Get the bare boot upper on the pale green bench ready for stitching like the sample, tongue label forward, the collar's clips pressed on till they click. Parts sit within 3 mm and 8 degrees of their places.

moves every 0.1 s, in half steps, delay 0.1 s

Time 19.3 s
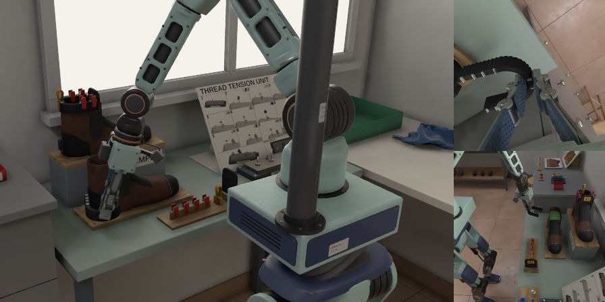C522 R436654537472596495518500402014e505514539

R481406541499562501500
R471422563499564499500
R463442579499564499500
R456468590500560500500
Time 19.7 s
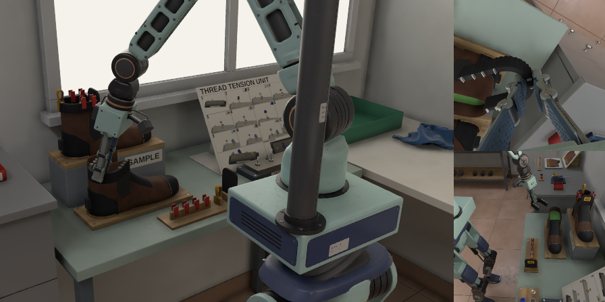C522 R430637549473596508470500405014e508507527

R453486598501560501500
R453496601500560500500
R456500595500558500500
R466500576501546501500
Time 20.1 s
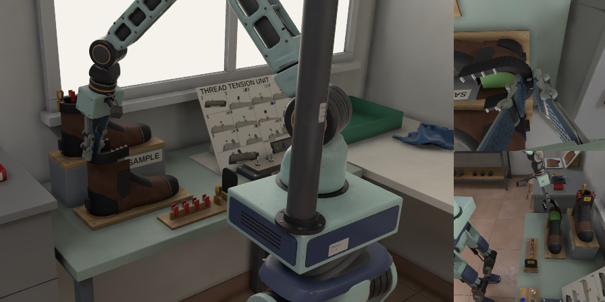C522 R420634568479596517435500424014e500512527

R476500551501532501500
R487500525501514501500
R497500508501504501500
hold
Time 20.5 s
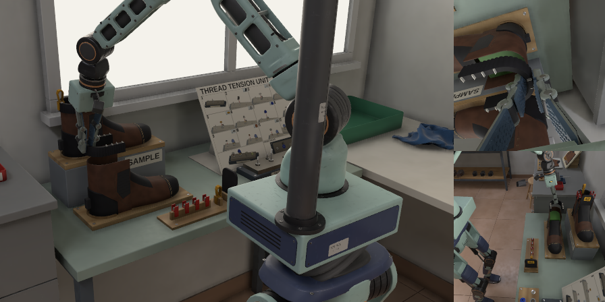C522 R416635578483596521421499439014e493518529

R501500499
R501504499
R503516497500498500500
R504528496500496500500
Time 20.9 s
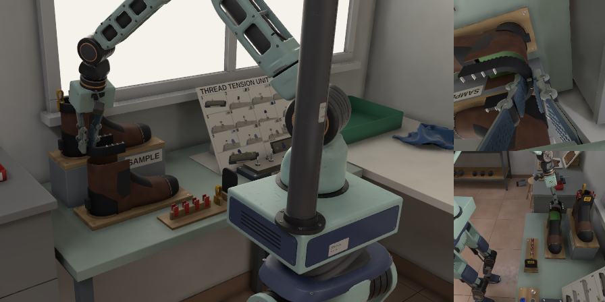C522 R416636577482596522421499438014e493518529

R504530496
R503526497
R501524499
R500524500
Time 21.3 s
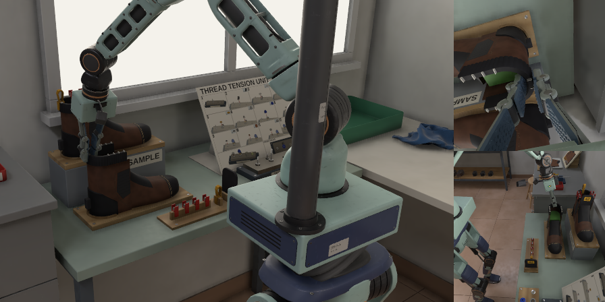C522 R417642577482596522422499437014e491520530

R501524499
R501520499
R501512499
hold
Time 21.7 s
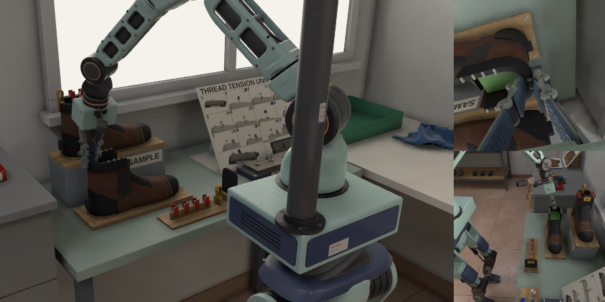C522 R417645577482596522422499437014e490522530

hold
R501506499500500500511
hold
hold
hold
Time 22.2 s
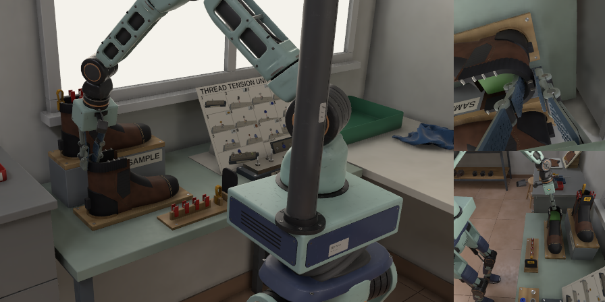C522 R417646577482596522422499437024e489522530

hold
hold
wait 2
R500476500
R506450500500500500497
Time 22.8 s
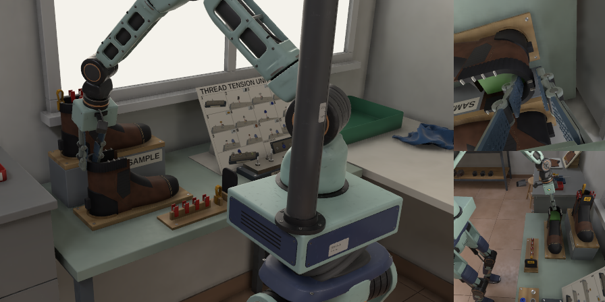C522 R417646577482596522422499437025e489522530

R528438502
R557446501503500500500
R582470499504500502500
R595496499504500502500
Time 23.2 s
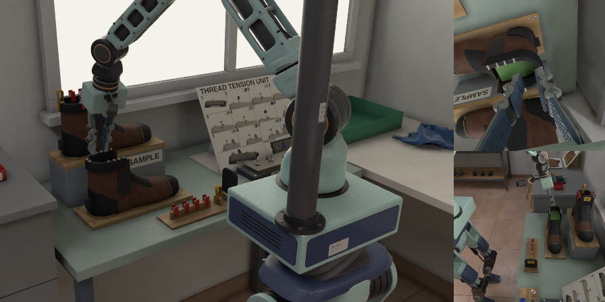C522 R428634577481595523422500437022e501511526

R602520500504500502500
R596538500
R588554500501502501500
R579566499503502503500
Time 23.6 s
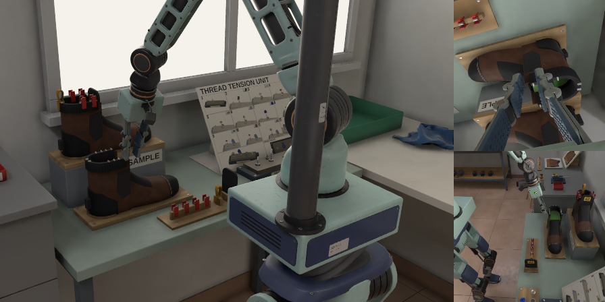C522 R449641577479594526422499438022e508506525

R575576497504500502500
R572578500
R571578499503500500500
R569574500503502503500
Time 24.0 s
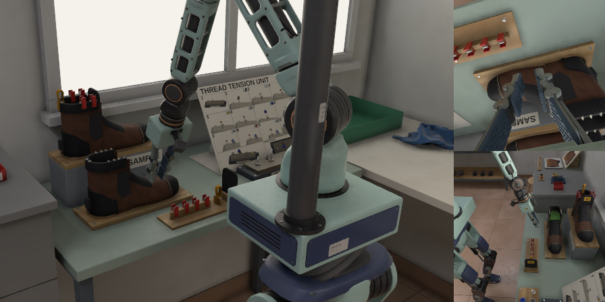C522 R464656577477593528422500438022e505509528

R552556499
R537540499501500501500
R518520500
Re489506494
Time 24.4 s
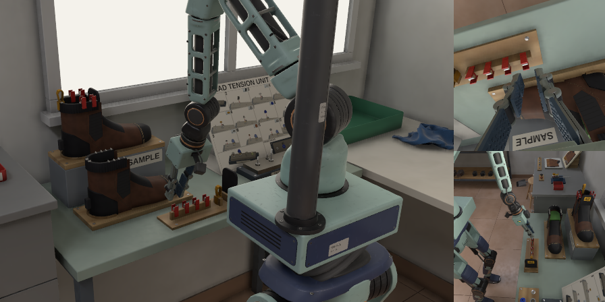C522 R475667576476592530422499438022e497517534

hold
hold
R500520506500502497500
R498540507500504494500
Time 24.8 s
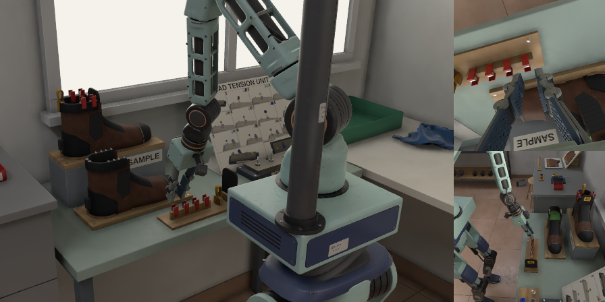C522 R475667577476592530421500438022e496517533

R498544504
R499532501
R501516499
hold
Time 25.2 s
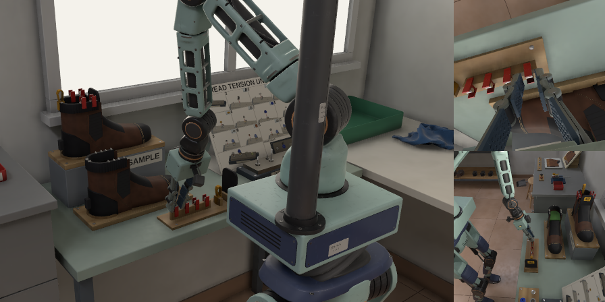C522 R474675578479593530420502439022e490524535

R500500500
R500500500500500500478
hold
R500500500
hold
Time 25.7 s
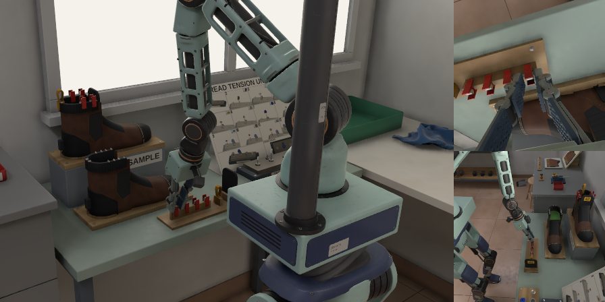C522 R475675577479593531420502439014e489525535

hold
hold
hold
hold
R500474500
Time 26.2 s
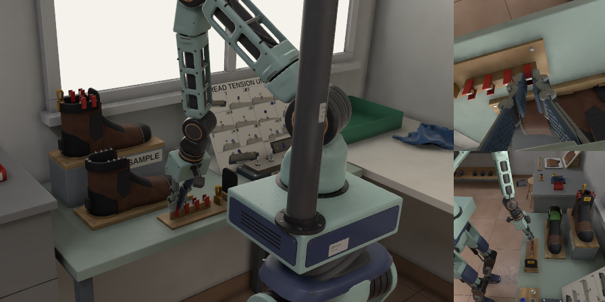C522 R475675577479593531420502439011e489525535

R497446503
R486424505
R470412508
R454408511
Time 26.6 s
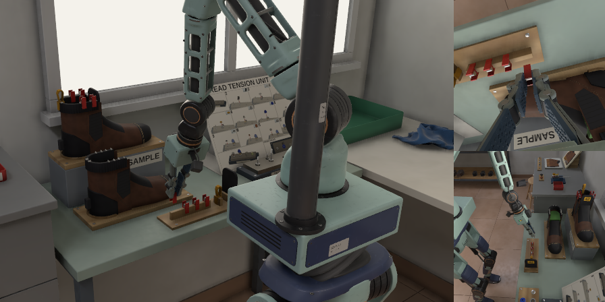C522 R472663578479593530420501439011e497516532

R447410515
R441412518
R437416516
R428426518501498501500
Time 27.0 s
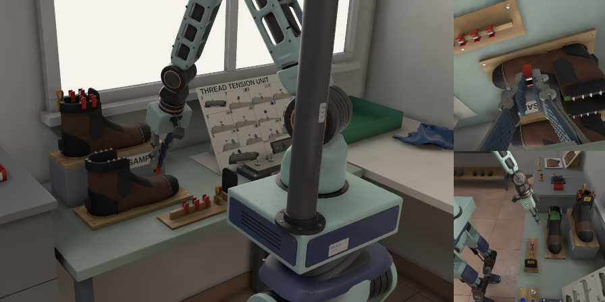C522 R460643581479593530420501439011e510506526

R419438521
R411456523
R405472526
R399488525500498503500
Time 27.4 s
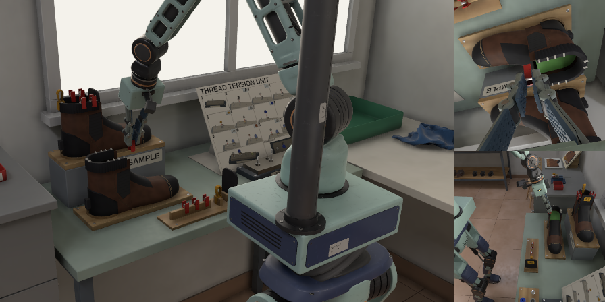C522 R439630586479593530421501439011e507507527

R405500523
R424506520
R448506511
R476502506
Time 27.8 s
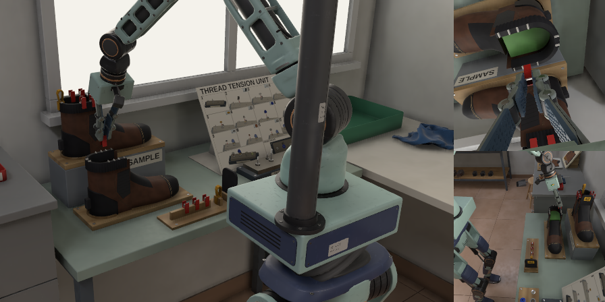C522 R422631590478593529422501438011e498515531

R493500504
hold
hold
R500518497
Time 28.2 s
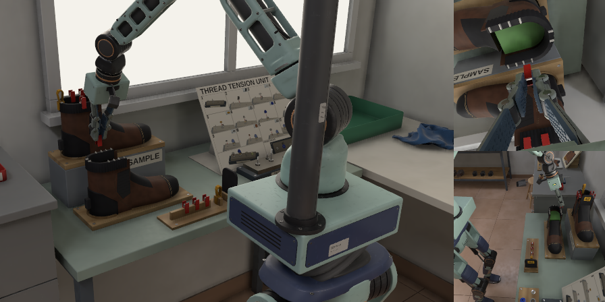C522 R421631591477593529422500438011e498516531

R499534499
R499538499
R499534499501500501500
R500530500
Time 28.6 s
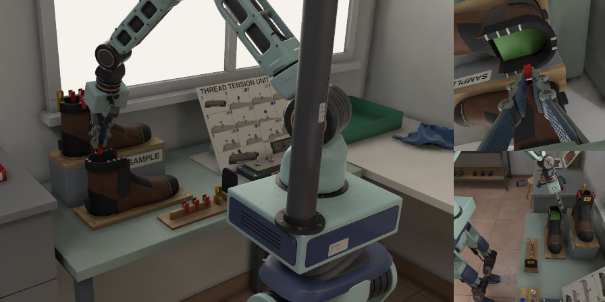C522 R421639591477593530421500438011e494518532

R500528500
R500530497
R499538499
R499540499
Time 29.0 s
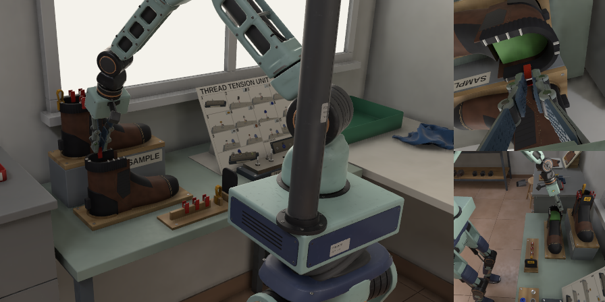C522 R421640591476592531421500438011e493519532

hold
hold
R500528497
R500516497
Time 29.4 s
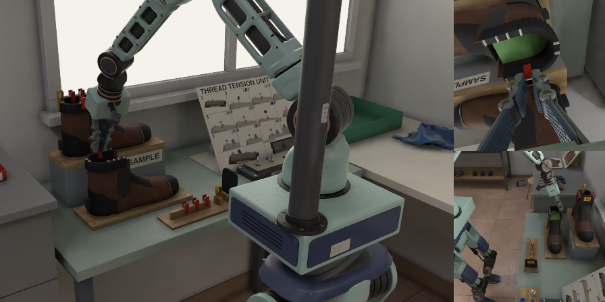C522 R421640591475592532421500438011e493519532

R500506497
R500496497
hold
hold
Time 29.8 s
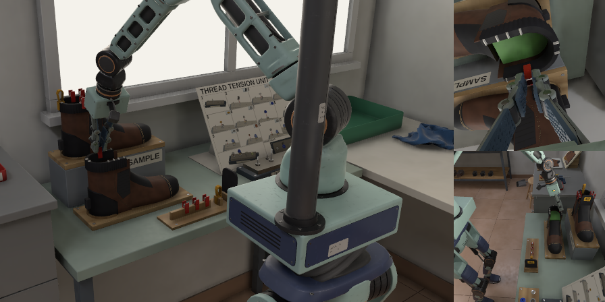C522 R421640591477592531421501438011e494519532

R500494497499498499510
R500494497499498499507
R501496499500500500500
hold
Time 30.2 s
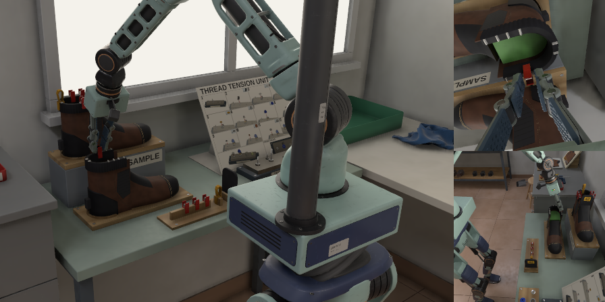C522 R421639590477593530422501438018e494519532

hold
hold
R501476501
R507454499500500500504
R540458494
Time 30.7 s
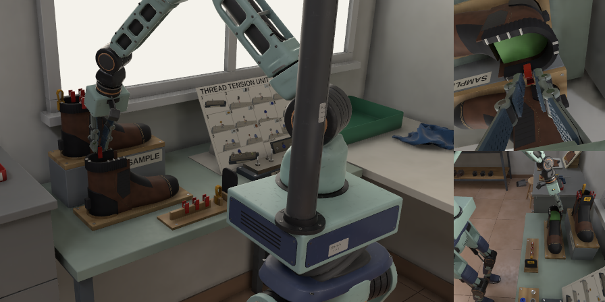C522 R421637591477593530422501438018e495518532

R574478490
R593500490499500501500
R597518489497502500500
R597536486
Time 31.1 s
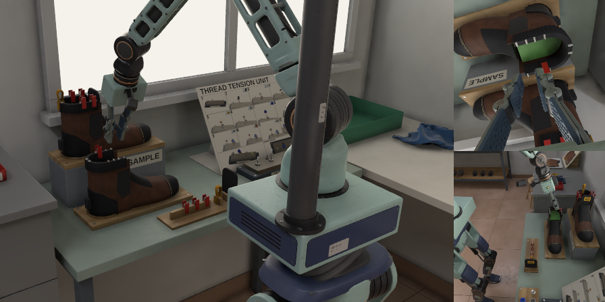C522 R435632589476592530422500438022e505509529

R593546487
R587558490
R580566491497500497500
R577572490
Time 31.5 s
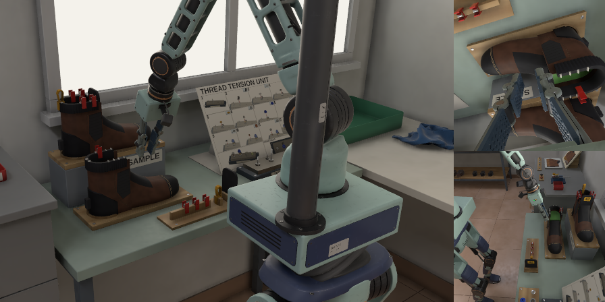C522 R458643586477593529421500438022e511507531

R574572490
R574572490500502497500
R571570490
R554554492
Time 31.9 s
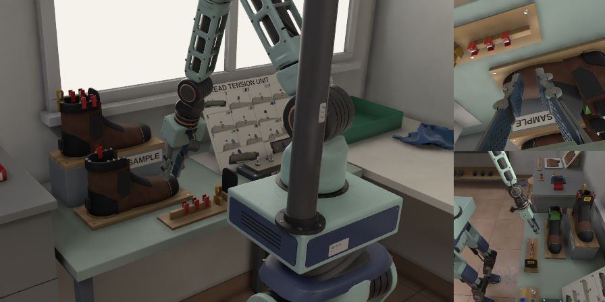C522 R472657584478593529421500439022e508511536

R541538495
R521518497
hold
hold
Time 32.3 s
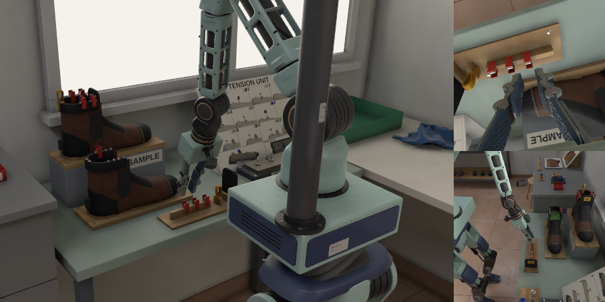C522 R482666583479593529421501439022e504515540

hold
hold
R500500500
R500514500
R500536500e464532511
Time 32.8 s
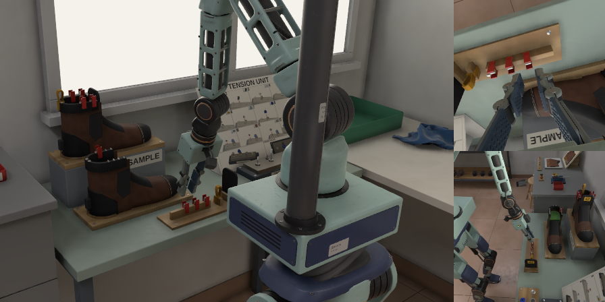C522 R481666583479593529421501439022e503516541

R499548499e457540514
R499542499
R500526500
hold
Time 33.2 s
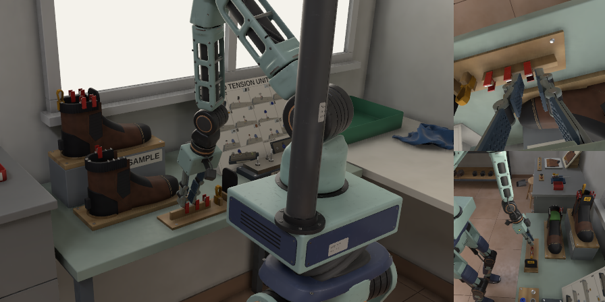C522 R481674583479593529421501439022e497523543

R500502500
R500500500500500500478
hold
hold
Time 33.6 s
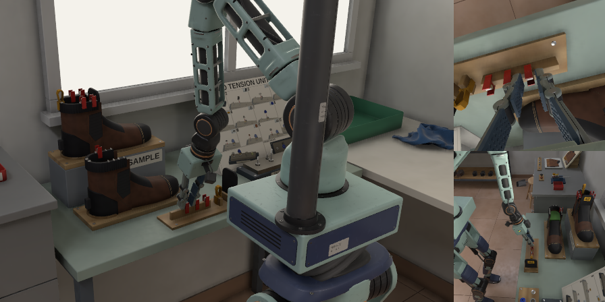C522 R481676583479593529421501439015e496524544

hold
hold
hold
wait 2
R500476500
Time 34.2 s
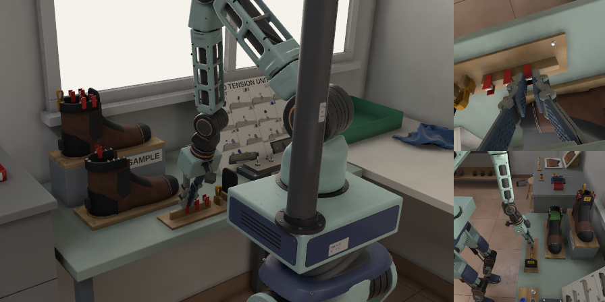C522 R481676583479593529421501439011e496524544

R497448500
R487424503
R470412508
R450416513
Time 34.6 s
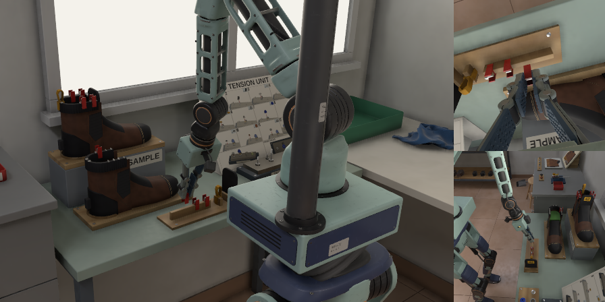C522 R479663583479593529421501439011e506512537

R432428517
R421438519501498501500
R417440521
R417440521
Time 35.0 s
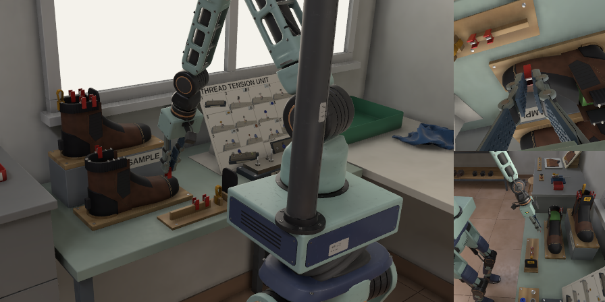C522 R464648587478593529421501439011e511507532

R417442521
R417442521
R417446521
R414458520
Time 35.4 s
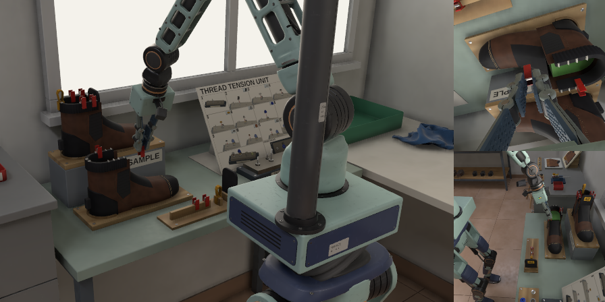C522 R445634591478593529421501438011e509508532

R414474520
R428492518
R451508511
R476508506
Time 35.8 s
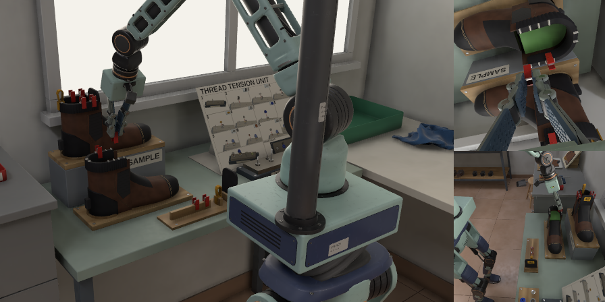C522 R428630595478593529421501438011e501514534

R494502502500498503500
hold
hold
R497516500
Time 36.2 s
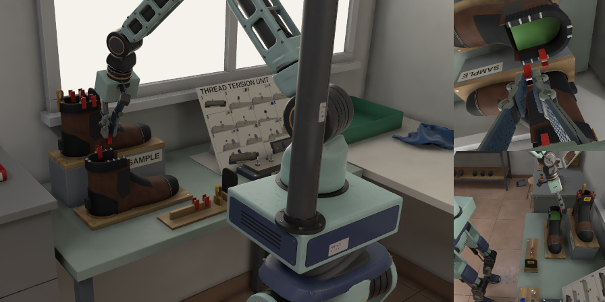C522 R427631595477593528422500438011e502514535

R497530500
R499534501
R500528500
R501524499
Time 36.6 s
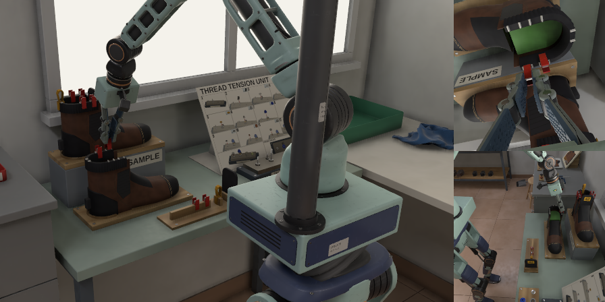C522 R426636595477593528422500438011e499516536

R500522500
R500522500
R499524499
R499534499
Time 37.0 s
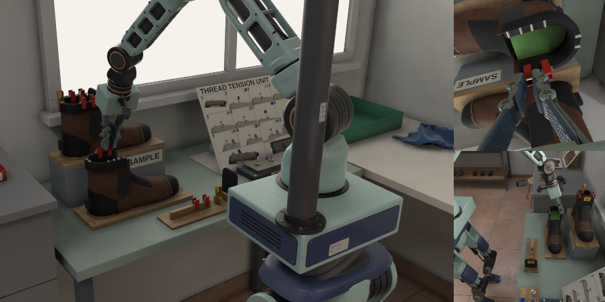C522 R426640595476593529422500438011e497518536

R497540500
hold
hold
R497528500
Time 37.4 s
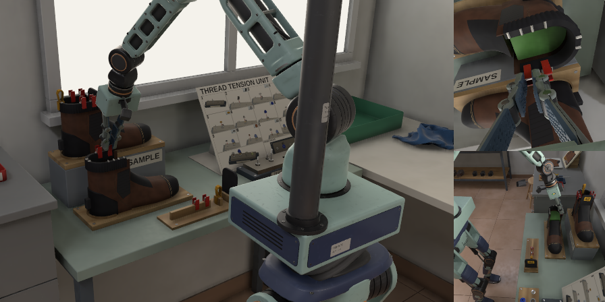C522 R426640595476592530422500438011e497518536

R497516500
R497506500
R500496500
hold
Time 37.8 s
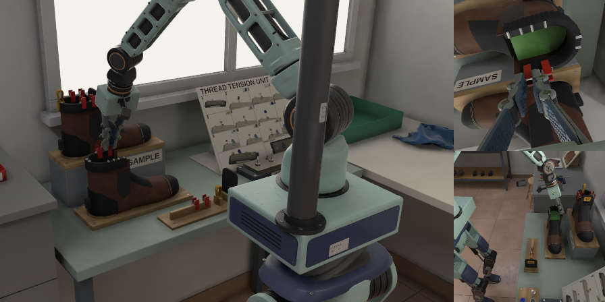C522 R426640595477593529422500438011e498518536

R499494499
hold
hold
R499494499499500501510
R500494500500500500507
